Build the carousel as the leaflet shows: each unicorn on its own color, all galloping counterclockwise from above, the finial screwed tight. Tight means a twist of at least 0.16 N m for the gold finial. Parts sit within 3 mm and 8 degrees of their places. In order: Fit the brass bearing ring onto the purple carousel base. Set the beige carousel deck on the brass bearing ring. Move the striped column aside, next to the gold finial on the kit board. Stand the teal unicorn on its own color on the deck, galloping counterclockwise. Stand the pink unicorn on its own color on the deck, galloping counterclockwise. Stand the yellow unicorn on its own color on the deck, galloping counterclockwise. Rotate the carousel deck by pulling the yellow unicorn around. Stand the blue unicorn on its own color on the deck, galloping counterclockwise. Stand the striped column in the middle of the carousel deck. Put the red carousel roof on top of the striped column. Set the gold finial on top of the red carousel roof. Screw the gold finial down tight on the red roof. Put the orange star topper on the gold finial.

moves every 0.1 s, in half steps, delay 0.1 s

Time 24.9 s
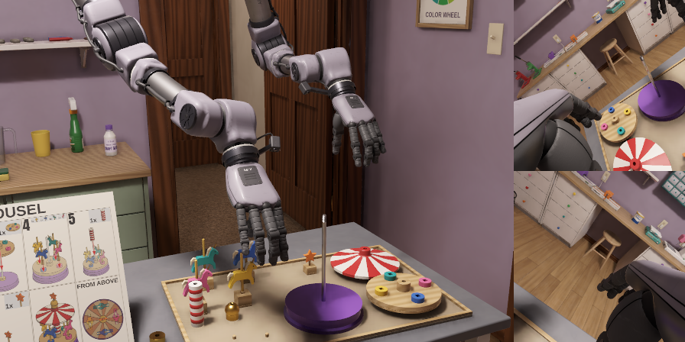C516 R501597483500600500537500407096t515488623i526605624m505606625r484606622l460602603e431516553 L551583573500600500462500593096t515512623i526395624m505394625r484394622l460398603e511531671

hold
Rm500498500
Rm500481499r501490501l500498501
Rm500456485r504458494l505476507
Rm500446462r505437467l511447495
Ri500499500m500460457r503451447l512441467
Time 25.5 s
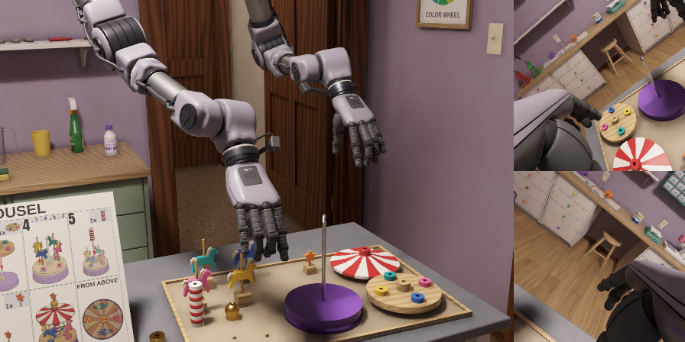C516 R501597483500600500537500407085t515488623i526605624m505571616r487575620l464586609e431516553 L551583573500600500462500593096t515512623i526395624m505394625r484394622l460398603e511531671

Rm500484470r501479455l507464454
Rm500496488l501491467
Ri500501500m500499494r500500493l499502486
Ri500499501m500500496l500501494
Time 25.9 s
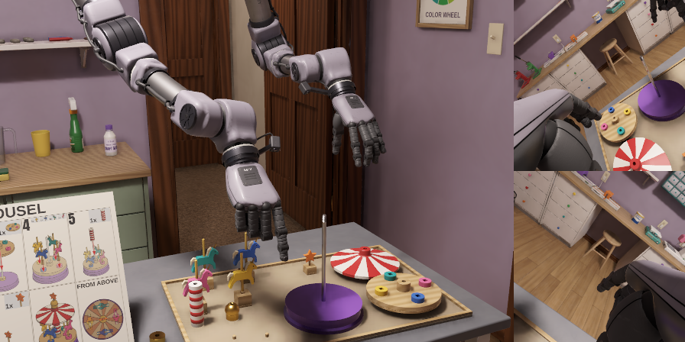C516 R501597483500600500537500407071t515488623i526604624m505544578r489540568l473537564e431516553 L551583573500600500462500593096t515512623i526395624m505394625r484394622l460398603e511531671

R496490491t500503501i499492501m500500497 L500494500
R491474475497504499500t500507501i499488501 L503482501497500499500
R484454459494506501500t500510501i499488500 L503468501497498499500
R478434446492508501500t500511501i499490500 L503454501497498497500
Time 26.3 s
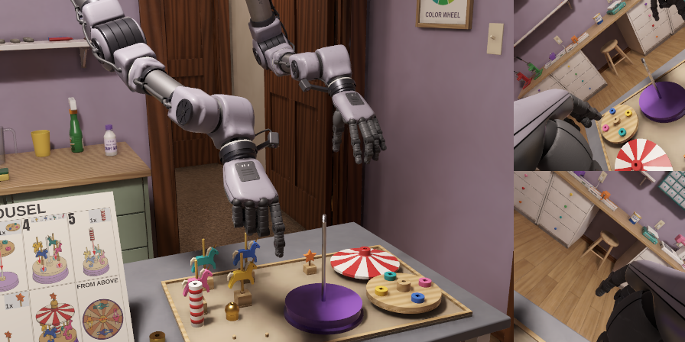C516 R499593479500600499536499407061t515493624i525594626m505543575r489540566l473538560e431517553 L552581574500600499462501593096t515512623i526395624m505394625r484394622l460398603e512530672

R471420440494508501500t500510500i499490500 L498448501495498498500
R470410441493508499500t500510500i500495500 L496446502495498498500
R470416452493506499500t500510500i500495500 L496450500495500498500
R469422459493506499500t500504500i500495500m500500499 L494454501496500500500
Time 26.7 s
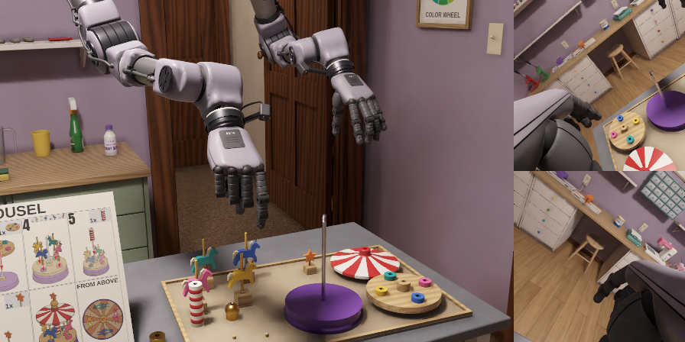C516 R493576467500600493530493405043t515506625i524584626m505543575r489540566l473538560e428518552 L551570574502600496461505592096t515512623i526395624m505394625r484394622l460398603e516527676

R474434470493504499500t501514499i499483498m500500497r500501498l500500498 L494462501496500500500
R480450480496504500500t500500499i500499500m500500499r500501500l500500499 L494472501
R488470488t499500500i500502500m500500501 L496484502
Ri501508501r500500501l500500501
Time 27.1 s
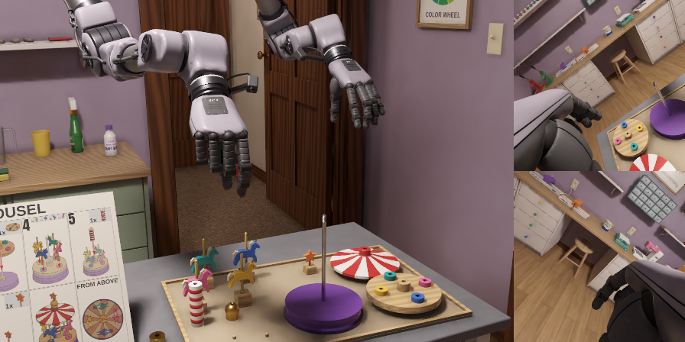C516 R488563461501599489527490404031t516514624i523576625m505543573r489540565l473538559e426519551 L550562574502600493461507592096t515512623i526395624m505394625r484394622l460398603e521523679

Rt500499500 L500498500
hold
hold
B500500502
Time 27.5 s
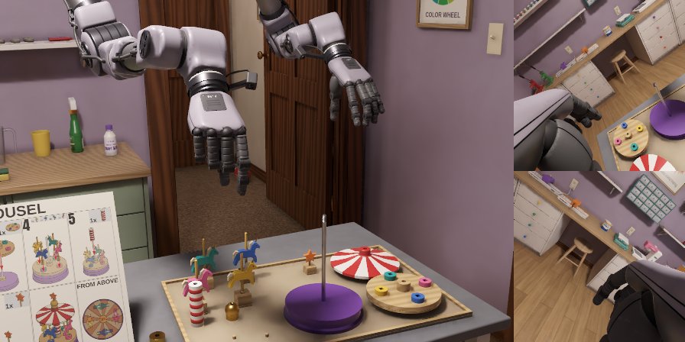C516 R488563461501599489527490404035t515512624i524581626m505543574r489540566l473538559e426519551 L550562574502600493461507592096t515512623i526395624m505394625r484394622l460398603e521523679

B501499508
B503499517
B504498526
B505497533
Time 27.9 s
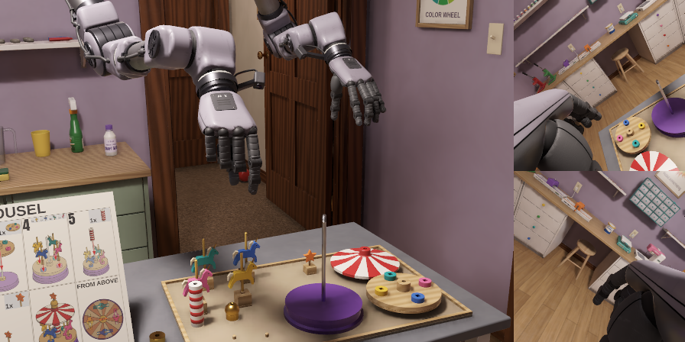C516 R494563462501599489531490405036t515512624i524581626m505543574r489540566l473538559e428519550 L552562577502600493458507590096t515512623i526395624m505394625r484394622l460398603e520523680

R498500501 B506497540
B508496549
B509496556
B509495561
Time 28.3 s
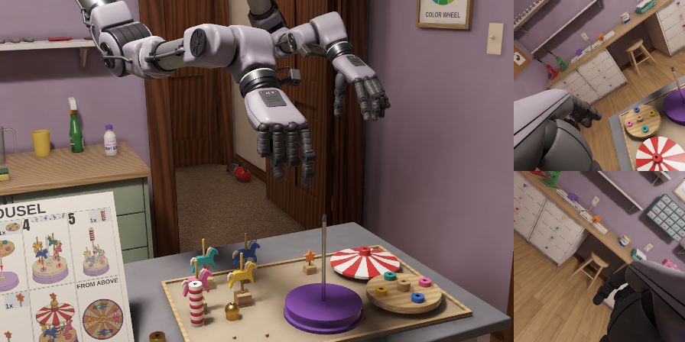C516 R514563468502599490543490410036t515512624i524581626m505544574r489540566l473538559e436519547 L557562589503600493446507584096t515512623i526395624m505394625r484394622l460398603e513523687

B510495567
B511495573
B512495575
B512494578
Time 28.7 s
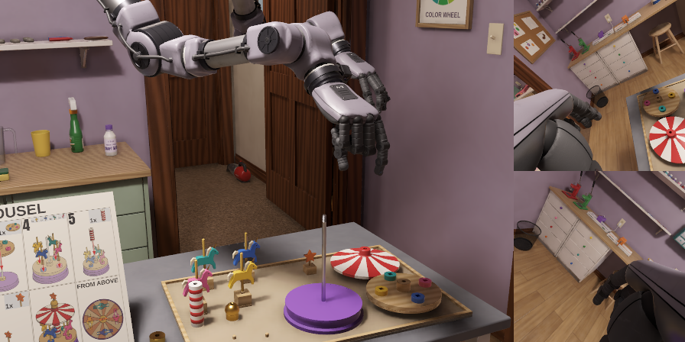C516 R544563482504599490560490421036t515512624i524581626m505544574r489540566l473538559e451519544 L561562610504600494430507571096t515512623i526395624m505394625r484394622l460398603e499523696

B513494581
R500500500499500498500 B513494583
B513494583
B513494584
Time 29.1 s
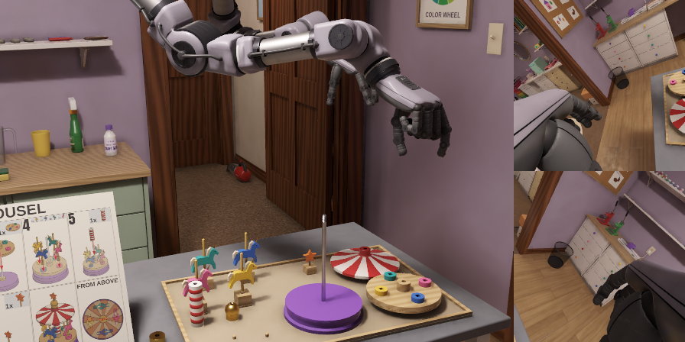C516 R575563506507599491577489438036t515512624i524581626m505544574r489540566l473538559e470519544 L561562634506600495415507552096t515512623i526395624m505394625r484394622l460398603e479523704

B513494584
B513494580
B512494577
B511495574
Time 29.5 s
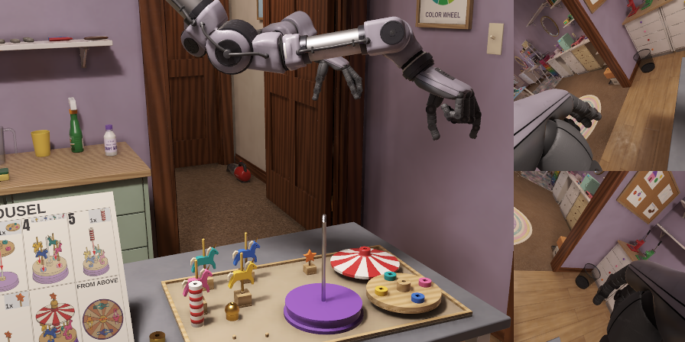C516 R600563538509599493590489458036t515512624i524581626m505544574r489540566l473538559e489519549 L554562659507600497405507530096t515512623i526395624m505394625r484394622l460398603e459523706

B511495569
B510495564
B509495559
B508496551
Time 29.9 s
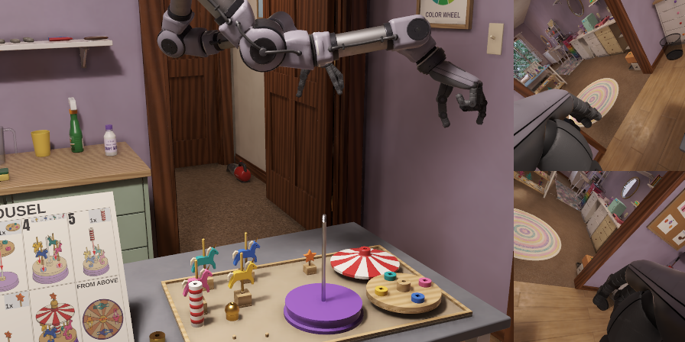C516 R614563568510599495597489477036t515512624i524581626m505544574r489540566l473538559e503519557 L545562677507600498401507510096t515512623i526395624m505394625r484394622l460398603e441523704

B507497545
B506497537
B504498530
B503498522
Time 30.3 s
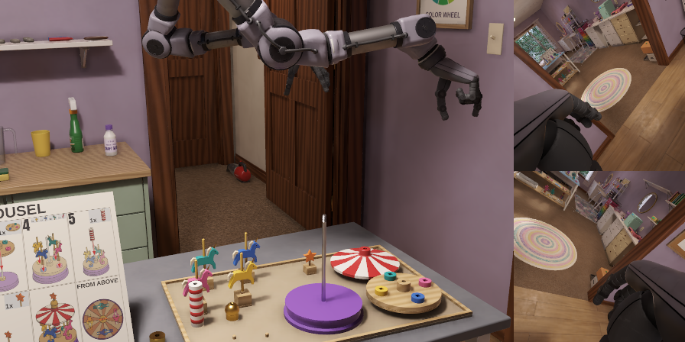C516 R619563588511599496599489490036t515512624i524581626m505544574r489540566l473538559e511519563 L537562688507600499400507497096t515512623i526395624m505394625r484394622l460398603e430523700

B502499513
hold
hold
hold
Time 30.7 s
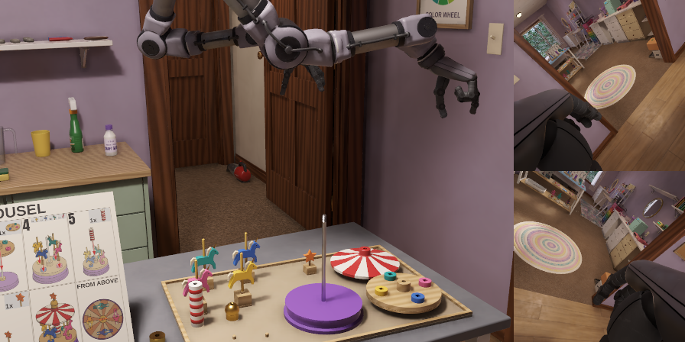C516 R620563594511599497599489493036t515512624i524581626m505544574r489540566l473538559e514519566 L535562690507600500400507494096t515512623i526395624m505394625r484394622l460398603e426523699

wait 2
R500502500 L500502500
R500512500e500512500 L500512500e500512500
R500528500e500528500 L500528500e501528502
R500542500e500542500 L500542500e500542500
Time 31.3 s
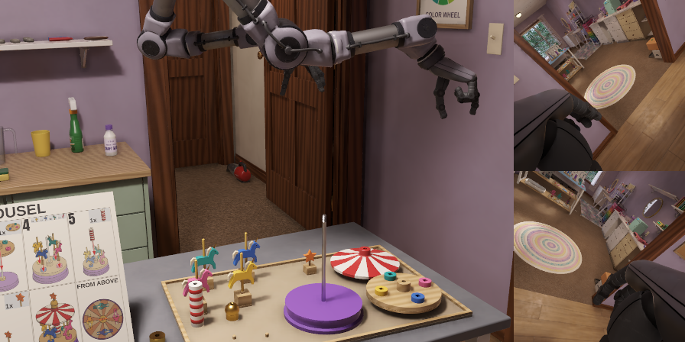C516 R620564594511599497599489493036t515512624i524581626m505544574r489540566l473538559e514520565 L535563690507600500400507494096t515512623i526395624m505394625r484394622l460398603e426524698

R500546500e500544500 L500546500e499546498
R500540500e500542500 L500540500e500542500
R500530500e500534500 L500530500e500532504
L500514500
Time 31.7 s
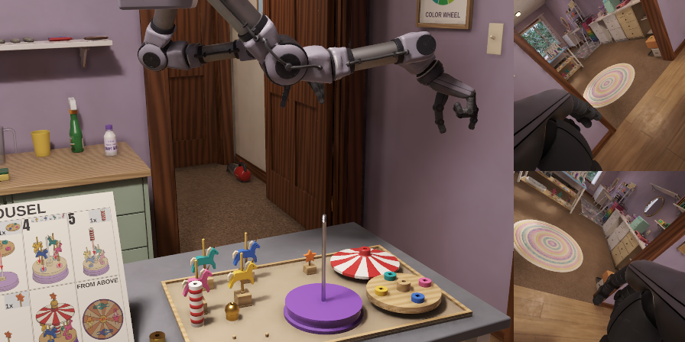C516 R620573594511599497599489493036t515512624i524581626m505544574r489540566l473538559e514529565 L535572690507600500400507494096t515512623i526395624m505394625r484394622l460398603e426533698

hold
hold
hold
hold
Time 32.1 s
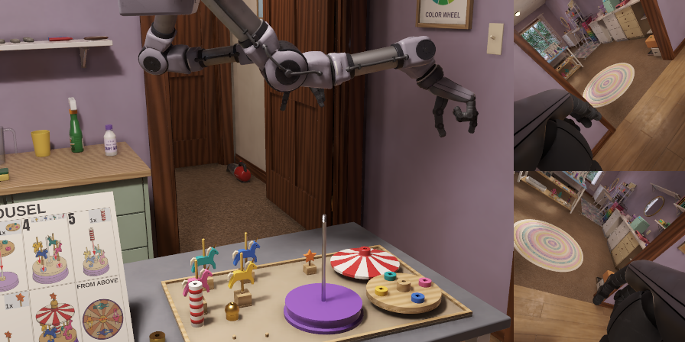C516 R620574594511599497599489493036t515512624i524581626m505544574r489540566l473538559e514531565 L535574690507600500400507494096t515512623i526395624m505394625r484394622l460398603e426535698

hold
R502502495499502498500
R505502482498506495500
R510502467496510491500
R514504452495514485500
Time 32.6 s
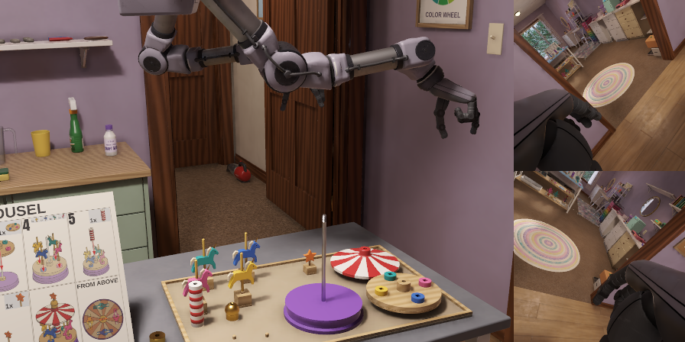C516 R621575591513599495599486490036t515512624i524581626m505544574r489540566l473538559e514531565 L535574690507600500400507494096t515512623i526395624m505394625r484394622l460398603e426535698

R517502440494518476500
R520498426492522471500
R518494413489522465500
R518484402489522459500
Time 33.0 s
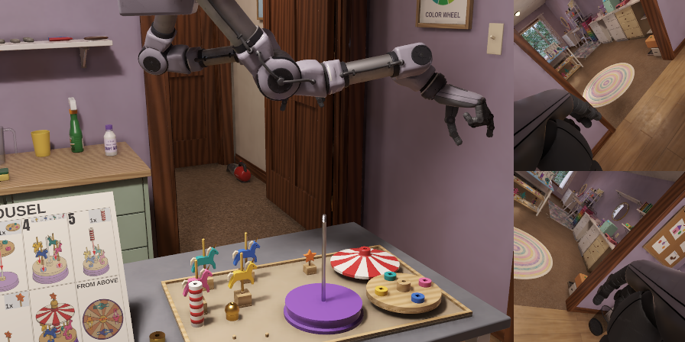C516 R625574577530595488592468478036t515511624i524581626m505544574r489540566l473538559e510535562 L535574690507600500400507494096t515512623i526395624m505394625r484394622l460398603e426535698

R512478398487518456500
R506468399484512450500
R497458405485506447500
R488450413487496445500
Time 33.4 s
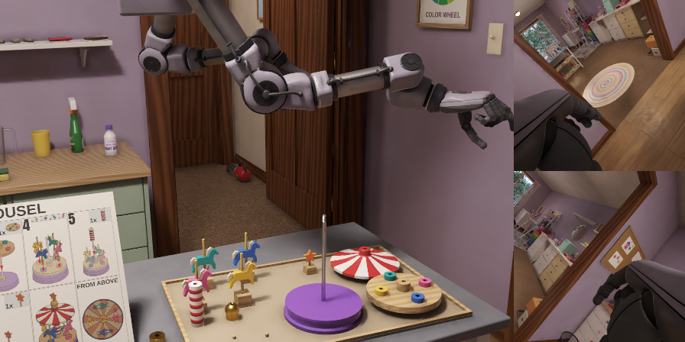C516 R629568555557578475573437473036t515511624i524581626m505544574r489540566l473538559e503541555 L535574690507600500400507494096t515512623i526395624m505394625r484394622l460398603e426535698

R480446430490486448500
R475446452496474451500
R468448473501464458500
R458456490505456467500
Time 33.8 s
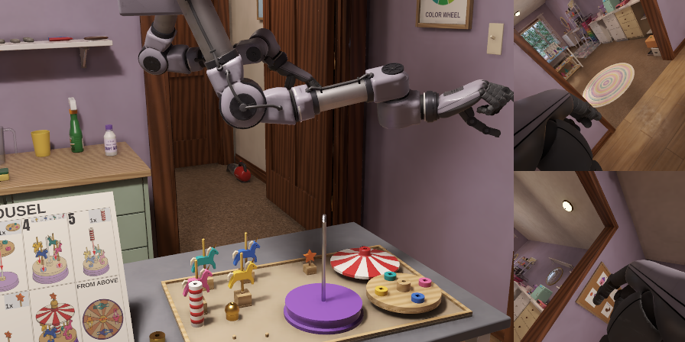C516 R625555542584550482548414485036t515511624i524581626m505544574r489540566l473538559e492547545 L535574690507600500400507494096t515512623i526395624m505394625r484394622l460398603e426535699

R451470502506450480500
R442484512506446493500e449510444
R430496515504444505500
R423510519505446517500
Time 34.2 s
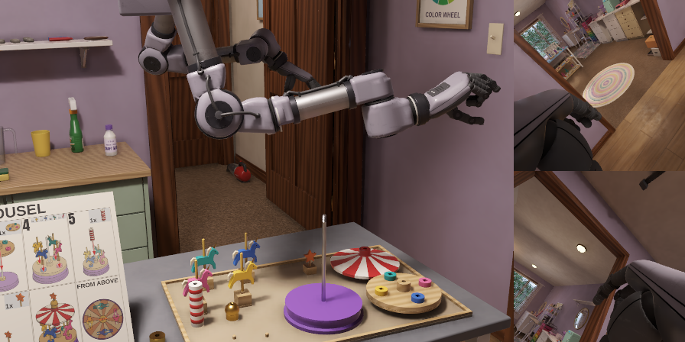C516 R614550544590541516542409498036t515511624i524581626m505544574r489540566l473538559e481550534 L535574690507600499400507494096t515512623i526395624m505394625r484394622l460398603e426535699

R417522515505448531500
R414534508503456540500
R412542499499466547500
R413544490497474552500
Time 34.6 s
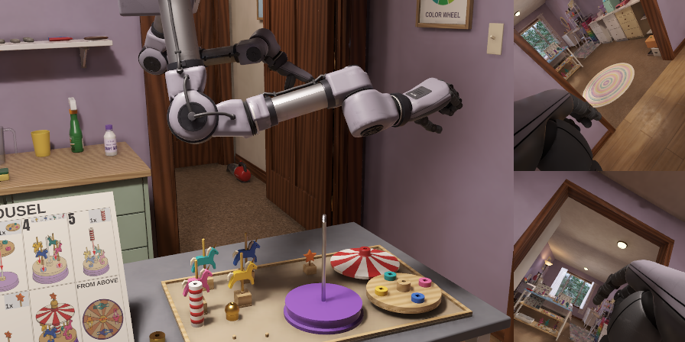C516 R595557548567559545561422513036t515511624i524581626m505544574r489540566l473538559e469550522 L535574690507600499400507494096t515512623i526395624m505394625r484394622l460398603e426535699

R413544482495482557500
R416542474495492557500
R417538467492500556500
R427530462490506551500
